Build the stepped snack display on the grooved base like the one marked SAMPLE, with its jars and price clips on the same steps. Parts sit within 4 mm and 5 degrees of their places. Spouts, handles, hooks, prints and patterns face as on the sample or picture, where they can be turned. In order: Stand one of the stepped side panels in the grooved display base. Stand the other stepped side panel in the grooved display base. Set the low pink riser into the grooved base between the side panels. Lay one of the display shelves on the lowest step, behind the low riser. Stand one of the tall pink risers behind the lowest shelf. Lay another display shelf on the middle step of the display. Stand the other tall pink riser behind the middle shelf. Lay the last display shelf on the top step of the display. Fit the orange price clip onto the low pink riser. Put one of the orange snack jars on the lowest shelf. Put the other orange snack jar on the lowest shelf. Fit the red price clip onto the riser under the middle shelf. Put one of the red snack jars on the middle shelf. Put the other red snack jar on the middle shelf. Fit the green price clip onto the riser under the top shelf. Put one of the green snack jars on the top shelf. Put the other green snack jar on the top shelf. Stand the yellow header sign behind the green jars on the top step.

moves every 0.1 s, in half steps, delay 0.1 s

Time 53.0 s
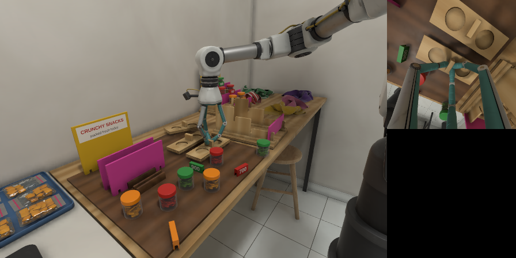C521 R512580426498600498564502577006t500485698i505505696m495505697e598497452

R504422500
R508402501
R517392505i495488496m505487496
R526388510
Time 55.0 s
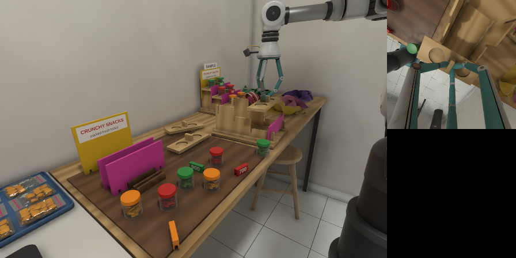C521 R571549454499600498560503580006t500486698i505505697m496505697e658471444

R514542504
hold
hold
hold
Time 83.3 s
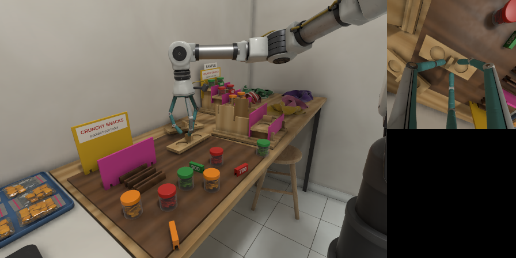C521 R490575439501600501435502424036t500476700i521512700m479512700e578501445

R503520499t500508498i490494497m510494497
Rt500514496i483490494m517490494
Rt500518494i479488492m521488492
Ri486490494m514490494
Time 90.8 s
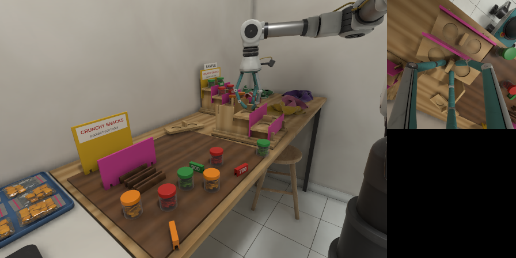C521 R558559464504600502440504420028t500477699i516510698m483510698e643483450

R474446480500492500500t500499500
R444444460500478500500t500504499i494496499m506496499
R412458437497464501500t500501500i500500501m500500501
R390474423497456501500t500504499i495497499m504497499
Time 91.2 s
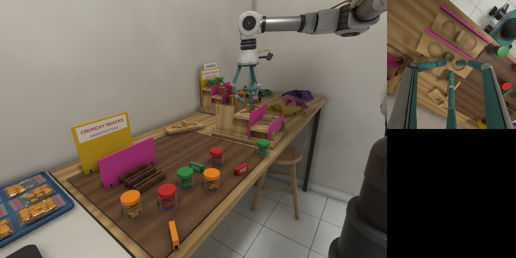C521 R553552461504600502445504417023t500480699i515508699m485509698e640482451

R381488414497452501500t500499501i503502501m497502501
R378494411498450499500
R376496410500450500500
R375496412499450502500
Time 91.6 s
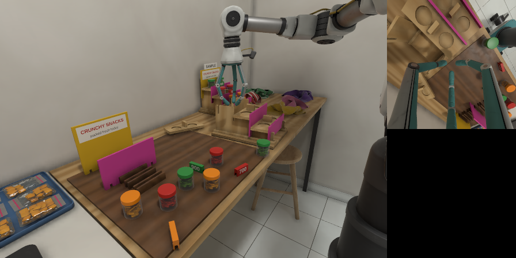C521 R534550448503600501468502405027t500479699i517510700m483510699e622487454

R375496412499450502500
R377496413499450502500
R376496410497450501500
R375496412499450502500
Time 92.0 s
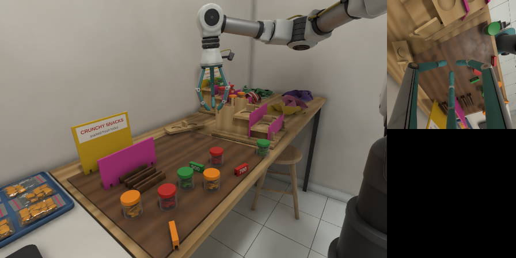C521 R514550434502600501496502400028t500479700i517510700m483510700e600491454

R378498411499452502500
R377496413499450502500
R378498411499450502500
R377498413499450502500
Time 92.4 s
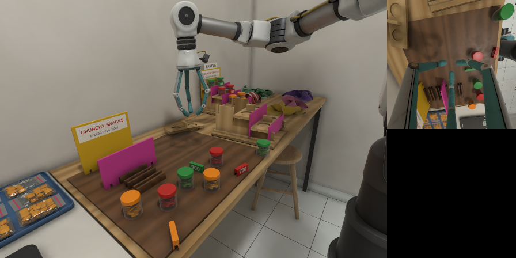C521 R494550420502600501523500403028t500479700i517510700m483510700e578492448

R376498410499450502500
R378496411499450502500
R376496410500450504500
R377498413500452504500
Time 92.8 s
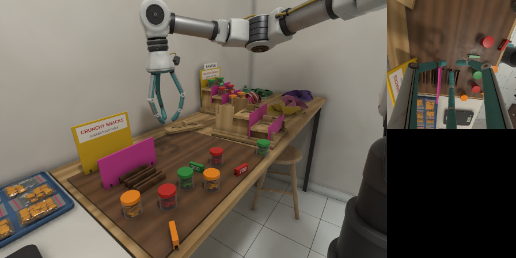C521 R474550406502600501549500413028t500479700i517510700m483510700e557490438

R381504414500452504500
R385518418501454503500
R406536432501462503500
R434550451501474503500
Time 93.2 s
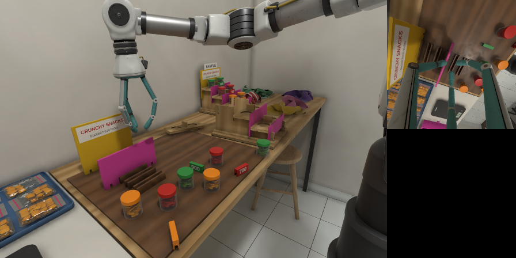C521 R454551393501600501571500429028t500479700i517510700m483510700e540487424

R466546474499486502500
R486532487
R497512497
hold
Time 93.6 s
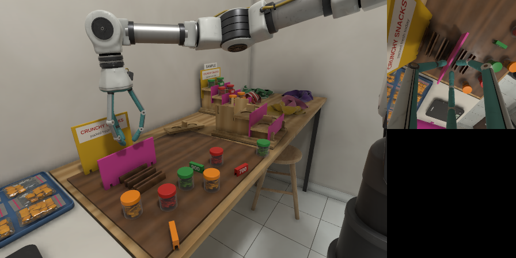C521 R448558389500600500576500436028t500479700i517510700m483510700e533488416

hold
hold
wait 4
R503514497
R503528497502498501500
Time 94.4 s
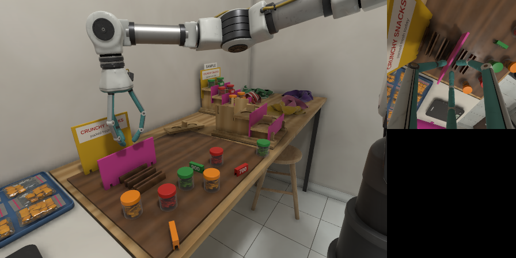C521 R448558389500600500576500436028t500479700i517510700m483510700e533488416

R503540499
R501540498t500503500i497498500m502498500
R501538498t500505500i495497500m504497500
R499532497t500505500i495497500m504497500
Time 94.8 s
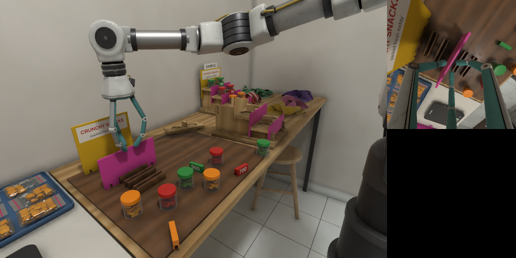C521 R448564389500600501577501436027t500480700i517510700m483510700e534491415

R501522498t500505500i496498500m504498500
Rt500505499i494496498m506497498
Rt500502500i499500500m502499500
Rt500504499i495497498m505497498
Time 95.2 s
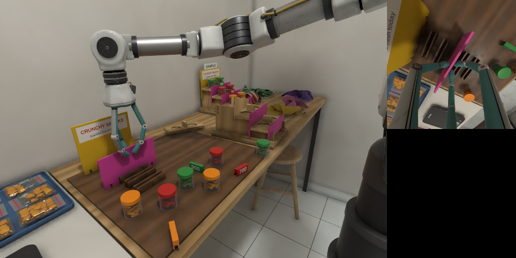C521 R448568389500600501577501436012t500487699i510506699m489506699e534493415

Rt500509497i488493495m511494496
Rt500515494i481488491m519489492
Rt500516494i485489493m515490493
Rm513490494
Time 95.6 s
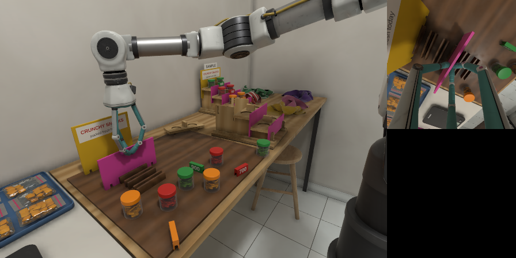C521 R448568389499600501577501436002t500490698i504504697m495504697e534493415

hold
Ri487489494
Rm512489494
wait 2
R501474498
R503446499i488488493m512489494
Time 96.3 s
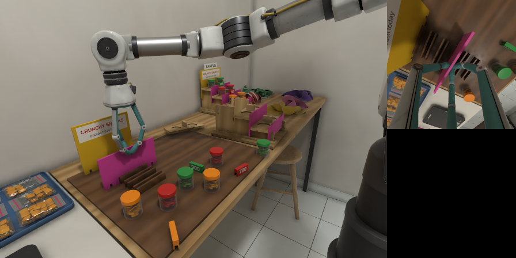C521 R448568389499600501577501436002t500490698i504504697m495504697e534493415

R512416508
R529404519
R556406540
R581420560i488487493m511488494
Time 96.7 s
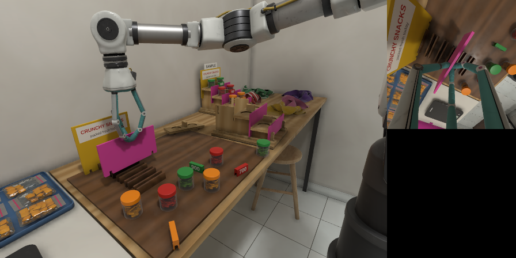C521 R450556391499600501577501436001t500490698i504503697m495503697e535488418

R602436576
R611450584498498499500
R617458587
R617460587i489487494m510488494
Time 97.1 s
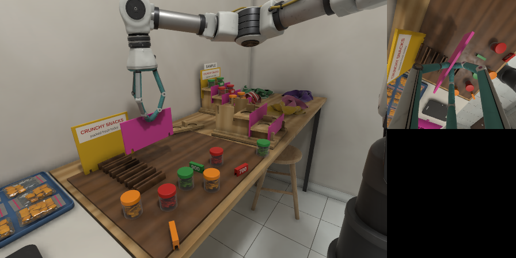C521 R466546403498600501577502437001t500490698i504503697m495503697e548485432

R617460587501498498500
R617460587501498498500
R617460587
R617460587
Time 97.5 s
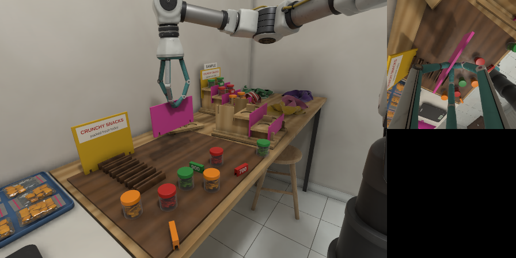C521 R485540418498600501578502437001t500489699i504503697m495503697e566483445

R617462587499498497500
R617462587t500516494i490487494m509488495
R617460587
R616460589501498498500
